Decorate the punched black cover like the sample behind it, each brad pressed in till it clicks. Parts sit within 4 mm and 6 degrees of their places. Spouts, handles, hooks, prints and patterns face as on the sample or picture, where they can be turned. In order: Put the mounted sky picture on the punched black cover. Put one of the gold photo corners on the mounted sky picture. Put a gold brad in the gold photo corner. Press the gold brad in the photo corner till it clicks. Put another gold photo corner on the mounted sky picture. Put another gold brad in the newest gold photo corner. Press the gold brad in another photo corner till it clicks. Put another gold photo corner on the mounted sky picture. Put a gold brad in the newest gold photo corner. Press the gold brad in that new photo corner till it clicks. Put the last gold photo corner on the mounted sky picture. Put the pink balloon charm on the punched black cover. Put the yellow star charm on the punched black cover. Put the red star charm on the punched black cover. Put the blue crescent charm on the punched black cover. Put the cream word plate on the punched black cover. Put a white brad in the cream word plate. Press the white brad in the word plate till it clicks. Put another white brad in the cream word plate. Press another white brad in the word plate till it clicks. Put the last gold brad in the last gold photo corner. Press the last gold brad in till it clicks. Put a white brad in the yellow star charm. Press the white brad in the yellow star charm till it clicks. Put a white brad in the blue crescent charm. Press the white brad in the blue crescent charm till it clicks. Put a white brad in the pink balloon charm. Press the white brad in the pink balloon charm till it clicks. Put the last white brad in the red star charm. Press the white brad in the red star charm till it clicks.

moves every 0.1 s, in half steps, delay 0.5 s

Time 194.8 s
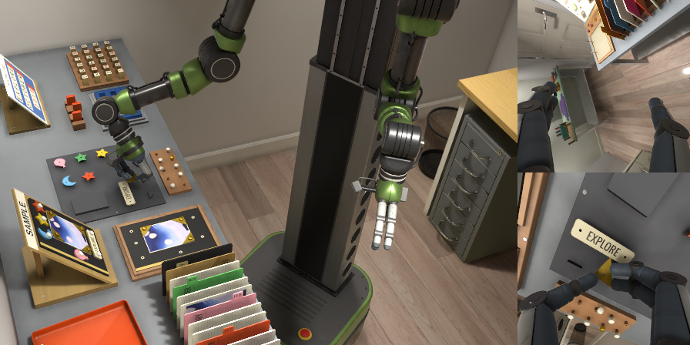C543 R430852608505600498418505557014t500484629i512516630m488516631e488763643 L582780495484565426514576564126t500575645i512426647m488426647e605764603

R546500368499598503500
R546500365496594502500
R545504366497584504500
R539510377495568503500
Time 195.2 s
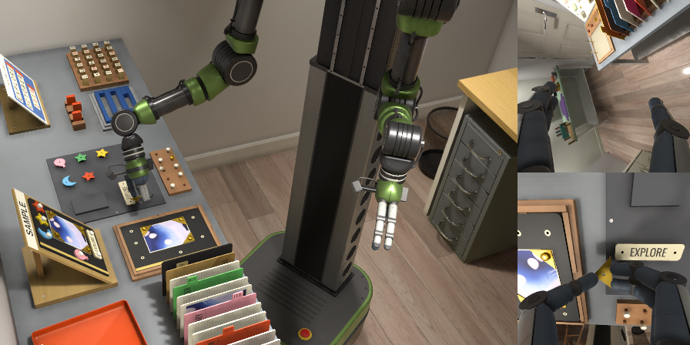C543 R437851588503600496460505591014t500484629i512516630m488516631e499765643 L582780495484565426514576564126t500575645i512426647m488426647e605764603

R531516401495544503500
R523520432
R515514462
hold
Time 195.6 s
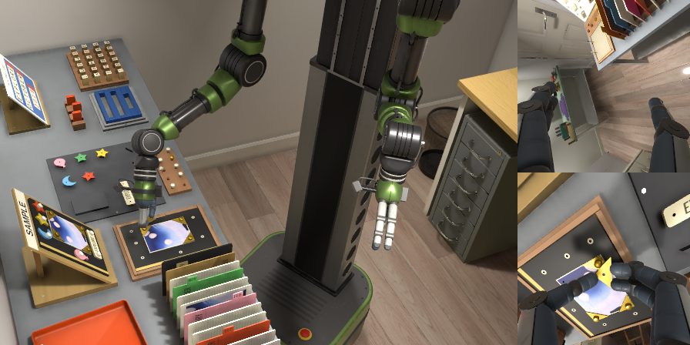C543 R444852567501600496512503599014t500484629i512516630m488516631e505766642 L582780495484565426514576564126t500575645i512426647m488426647e605764603

hold
R501500502
hold
hold
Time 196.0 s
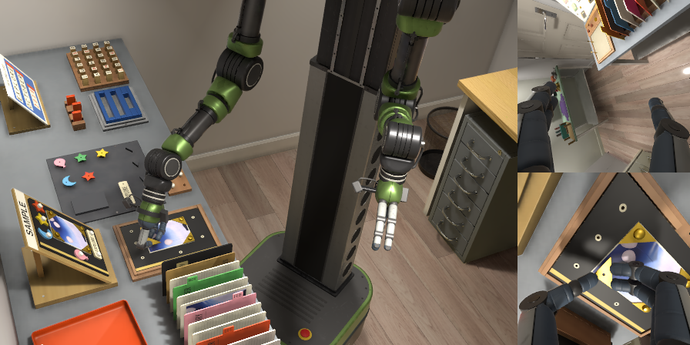C543 R449855552499600495536505593014t500484629i512516630m488516631e503765636 L582780495484565426514576564126t500575645i512426647m488426647e605764603

hold
hold
R501506502
R501512502
R501516502
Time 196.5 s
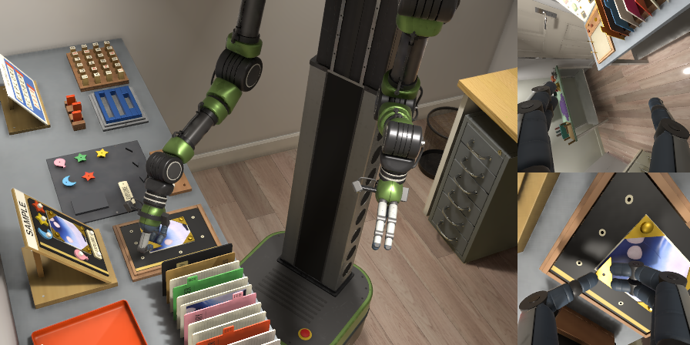C543 R449855550498600494536506593014t500484629i512516630m488516631e502765634 L582780495484565426514576564126t500575645i512426647m488426647e605764603

R500514500
R500510500
hold
hold
hold
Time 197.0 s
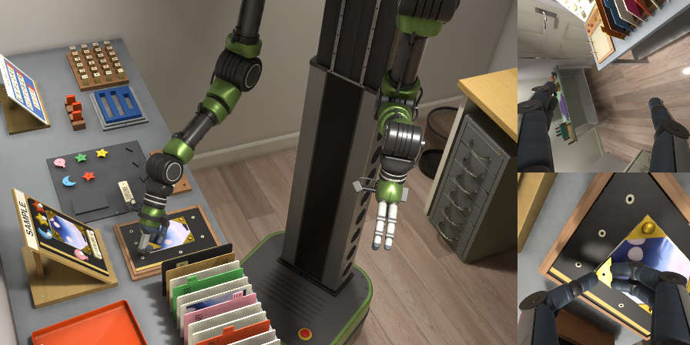C543 R449857550498600494536506593014t500484629i512516630m488516631e502765634 L582780495484565426514576564126t500575645i512426647m488426647e605764603

hold
hold
hold
Rt500501499i500499499m500499499
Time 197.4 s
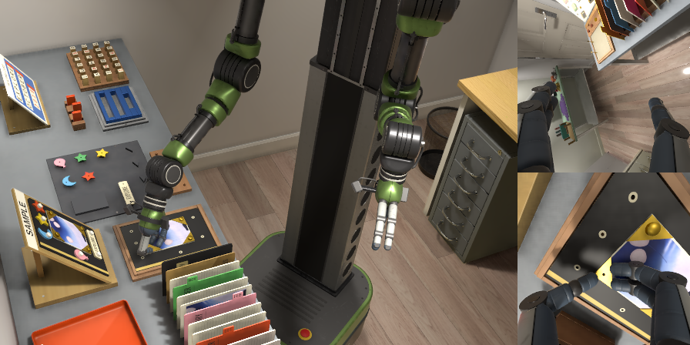C543 R449858550498600494536506593014t500484629i512516630m488516631e501764633 L582780495484565426514576564126t500575645i512426647m488426647e605764603

Rt500500499i500500501m500500501
Rt500498500i500502500m500502500
Rt500497500i500503500m500503500
Ri500503500m500503500
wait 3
R501486502i500501500m500501500
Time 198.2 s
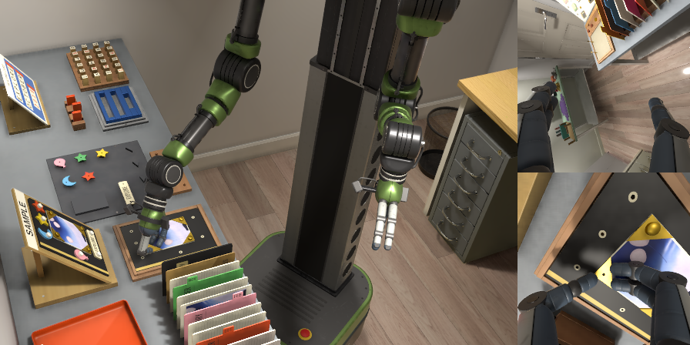C543 R449858550498600494536506593016t500483629i512517630m488516631e501764633 L582780495484565426514576564126t500575645i512426647m488426647e605764603

R501474502i500502500m500502500
R501464502i500501500m500501500
R501464502t500499500i500499500
Ri500499500
R501486502
hold
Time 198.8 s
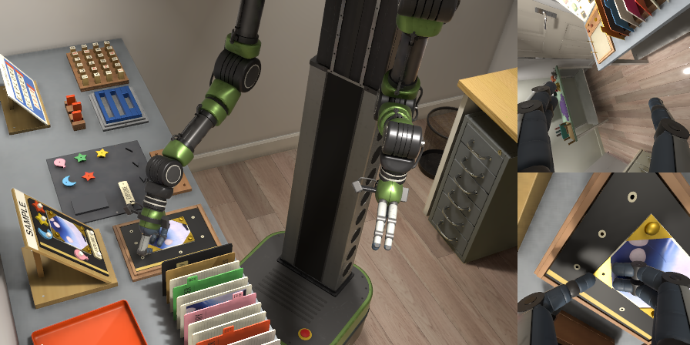C543 R449858550499600494536506593021t500481629i512519630m488519630e501764633 L582780495484565426514576564126t500575645i512426647m488426647e605764603

hold
hold
hold
L501502502
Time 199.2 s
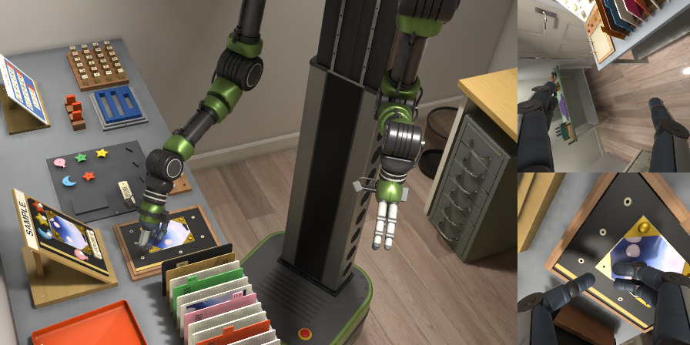C543 R449853550498600494536506593022t500480629i512519630m488519630e503765635 L582780495484565426514576564126t500575645i512426647m488426647e605764603

Re501512502 L501510502e499512498
Re504522505 L501520502e499522498
R503498501e506534508 L501530502e499534498
Re507542510 L501536502e499540498
Re508548512 L501544502e499546498
R501498502e508552512 L501548502e499552498
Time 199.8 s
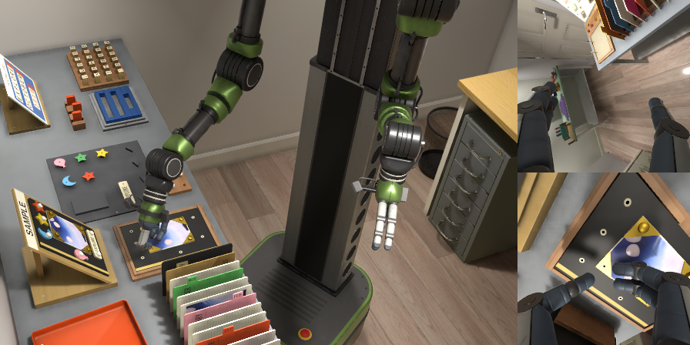C543 R449852550498600494536506593022t500480629i512519630m488519630e503765635 L582780495484565426514576564126t500575645i512426647m488426647e605764603

Re507554510 L501550502e499554498
Re506554508 L501550502e499554498
Re505550506 L503546501e499550498
Re504546505 L503542501e499546498
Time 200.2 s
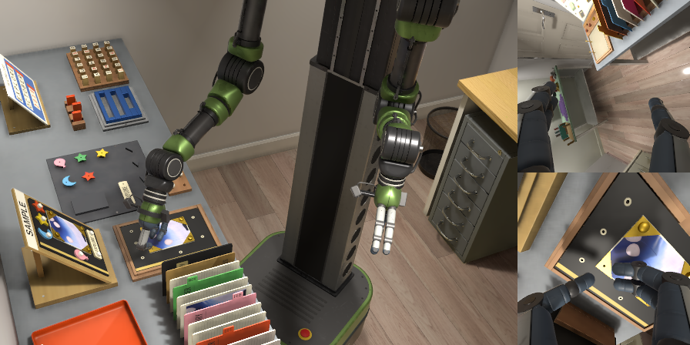C543 R449852550498600494536506593022t500480629i512519630m488519630e504769637 L582784495484565426514576564126t500575645i512426647m488426647e605768603

R501500502e502538504 L501536502e500538500
Re501530502 L502528504e500530500
L502518504e500518500
hold
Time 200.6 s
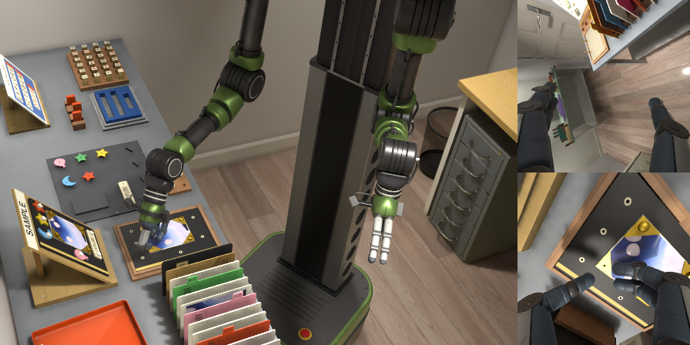C543 R449852550498600494536506593022t500480629i512519630m488519630e505778639 L582793495484565426514576564126t500575645i512426647m488426647e605777603

L501502502
hold
hold
R492494511t500494500i500506500m500505500
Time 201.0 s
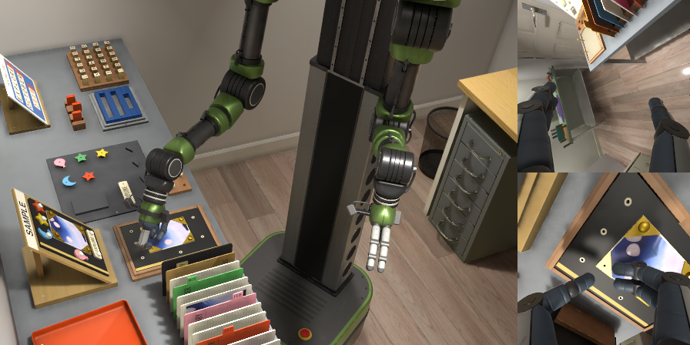C543 R449852550498600494536506593022t500480629i512519630m488519630e506785640 L582799495483565426514576564126t500575645i512426647m488426647e605783603

R482490522
R462490545500502500500
R441492568
R420496589500504500500
R406498605
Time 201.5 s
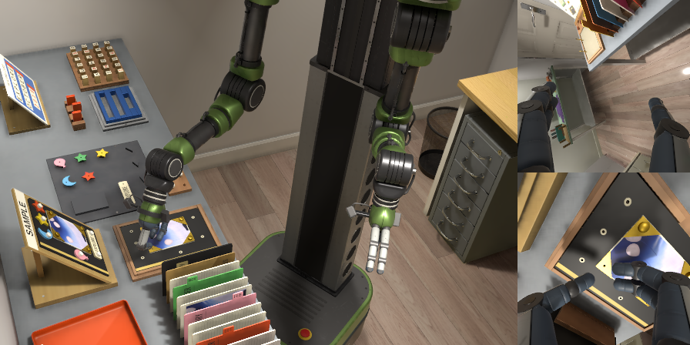C543 R449852550498600494536506593022t500480629i512519630m488519631e506786640 L582800495484565426514576564126t500575645i512426647m488426647e605784603

R399498614503504501500
R396498616503504501500
R396498616501506502500
R395498619
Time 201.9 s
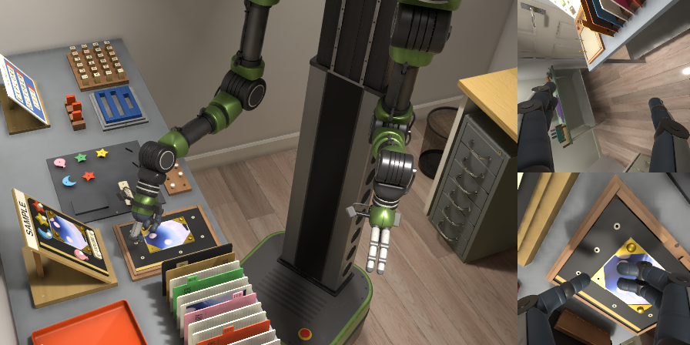C543 R443851557498600494537506593033t500474629i512525630m488524631e506786641 L582800495483565426514576564126t500575645i512426647m488426647e605784603

R395498619501506502500
R395498619
R397498618503506501500
R394498617
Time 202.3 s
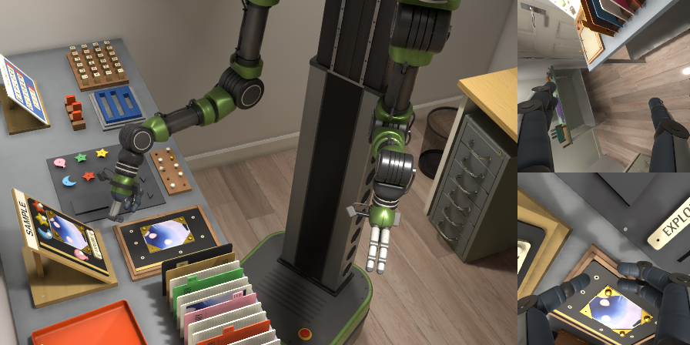C543 R426851575499600495539505592033t500474629i512525630m488524631e505786643 L582800495483565426514576564126t500575645i512426647m488426647e605784603

R394498617501506502500
R394498617
R395496619500506500500
R398496615
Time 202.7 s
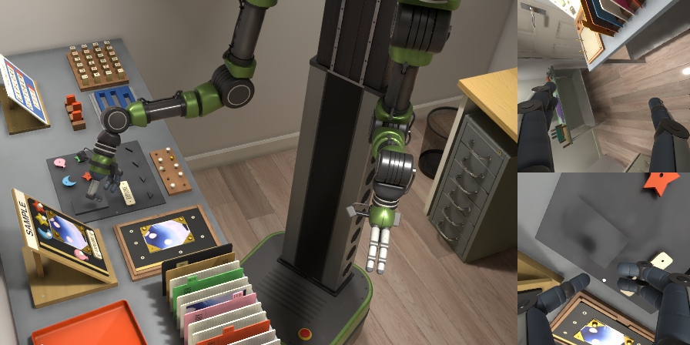C543 R409851594498600495542506591033t500474629i512525630m488524631e499785644 L582800495483565426514576564126t500575645i512426647m488426647e605784603

R404500610503504501500
R416506598
R436512575503502501500
R456514552
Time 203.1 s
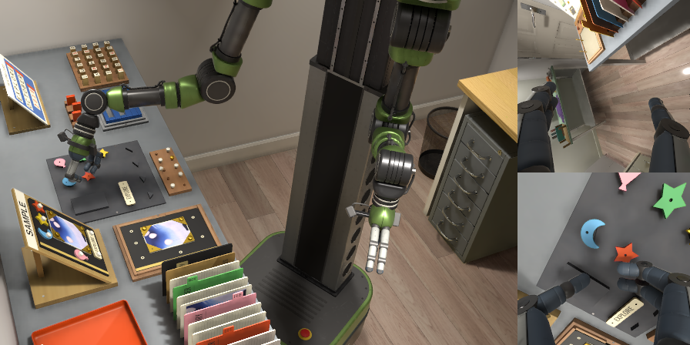C543 R392851613497600495544506590033t500474629i512525630m488524631e487783645 L582800495483565426514576564126t500575645i512426647m488426647e605784603

R478512528
hold
hold
hold
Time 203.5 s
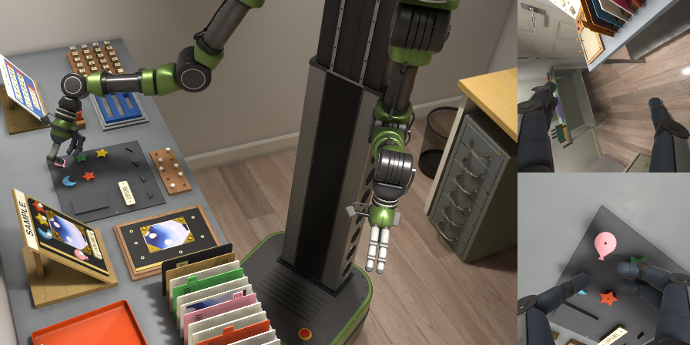C543 R376852630498600495546505589033t500474629i512525630m488524631e471777649 L582800495484565426514576564126t500575645i512426647m488426647e605784603

hold
hold
hold
hold
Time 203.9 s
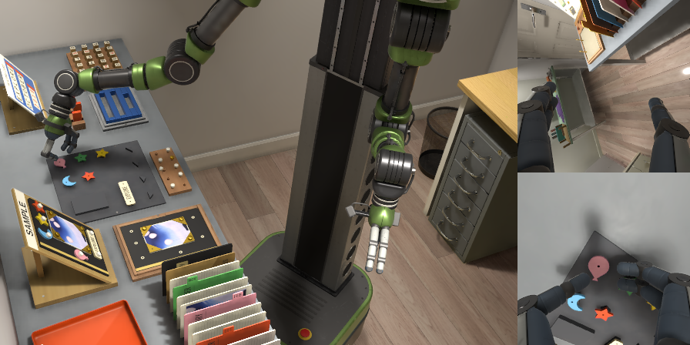C543 R372854635498600496546505589033t500474629i512525630m488524631e464773651 L582800495484565426514576564126t500575645i512426647m488426647e605784603

hold
R502496499
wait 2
R498510496
R495522494498498501500
R495530494
R496528495
R501518497
R502508499
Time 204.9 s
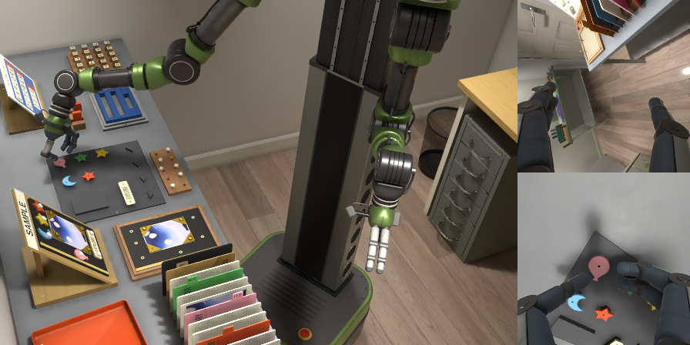C543 R371854635498600496546505589033t500474629i512525630m488524631e464773651 L582800495484565426514576564126t500575645i512426647m488426647e605784603

hold
hold
hold
R503500501
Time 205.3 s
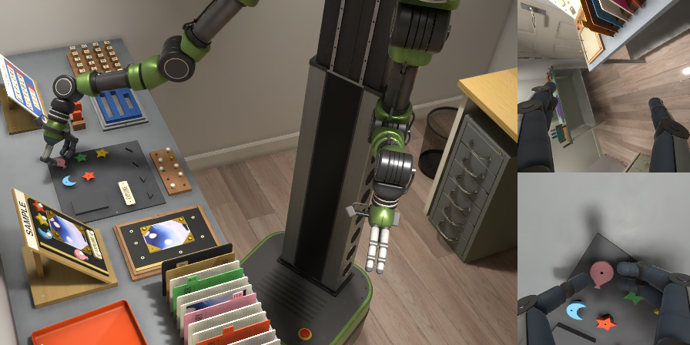C543 R370858634497600495545505589033t500474629i512525630m488524631e460770651 L582800495484565426514576564126t500575645i512426647m488426647e605784603

R500502500
hold
hold
hold
hold
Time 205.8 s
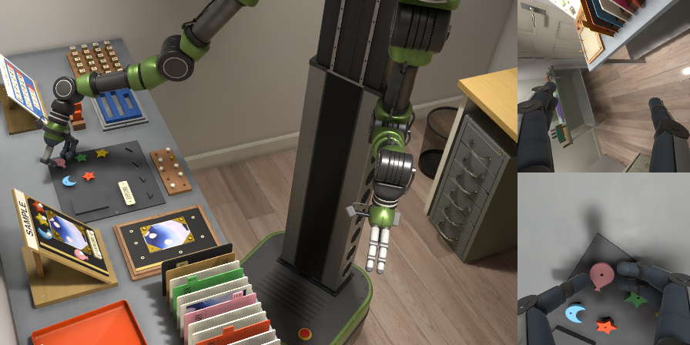C543 R370859634497600495545506589033t500474629i512525630m488524631e459770651 L582800495484565426514576564126t500575645i512426647m488426647e605784603

Rt500504500i500495500m500495500
hold
Rt500504500m500495500
Rt500504500i500496500m500496500
Rt500501500i500499500m500499500
Rt500502499i500499499m500498499
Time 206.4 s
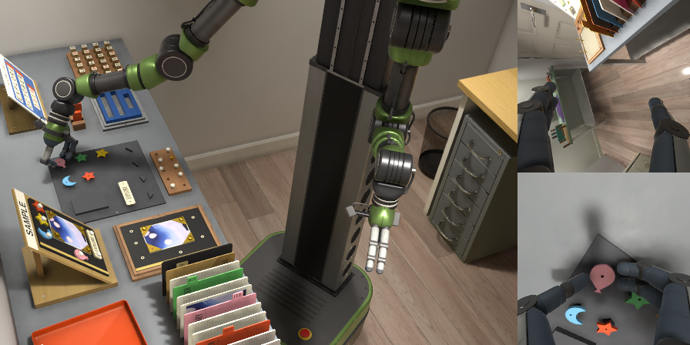C543 R370860634497600495545506589033t500474629i512525630m488524631e459769651 L582800495484565426514576564126t500575645i512426647m488426647e605784603

Rt500501499m500499499
Rt500502499i500498499m500498499
hold
Ri500499500
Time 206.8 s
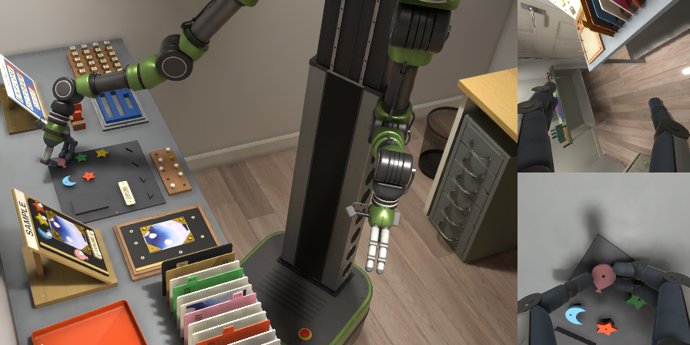C543 R370860634497600495545506589023t500479629i512519630m488519631e458769651 L582800495484565426514576564126t500575645i512426647m488426647e605784603

hold
hold
R504486500
R506472499500498500500
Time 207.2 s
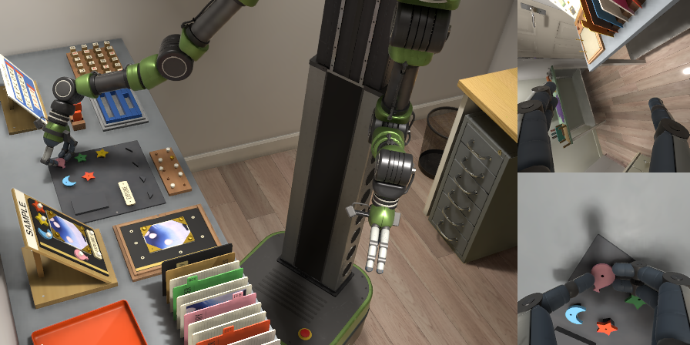C543 R370860634497600495545506589021t500480628i512519630m488518630e459769651 L582800495484565426514576564126t500575645i512426647m488426647e605784603

R514456491500494500500i500499500
R527448478500488500500t500501500
R555456454500480500500
R585474431500472500500m500499500
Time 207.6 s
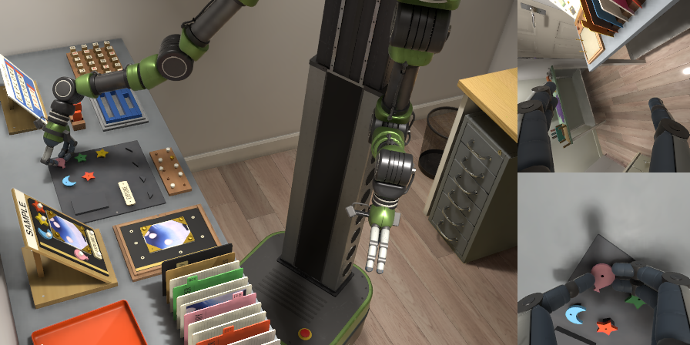C543 R370859634497600495545506589020t500480628i512518630m488518630e459769651 L582800495484565426514576564126t500575645i512426647m488426647e605784603

R606488412500466500500t500502500i500499500m500498500
R616496403500460500500t500502499
R618496399497456499500t500503499i500498500
R621498400497454499500
